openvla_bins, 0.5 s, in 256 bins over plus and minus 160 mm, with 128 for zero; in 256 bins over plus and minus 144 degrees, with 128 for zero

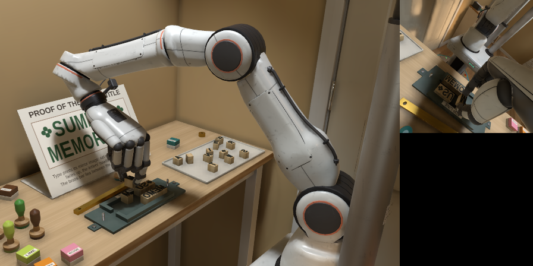R -175 109 1048, -1 93 36, 86 19 -47, 10, tips 21 44 177, 22 87 178, 9 64 89, -14 60 80, -31 60 72. Base. Camera 571, 5 -93 -37

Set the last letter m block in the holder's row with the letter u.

115 140 107 128 133 130 0 128 128 128 128 128 128 128 128 128 128 128 128 128 128 128 128 128 128
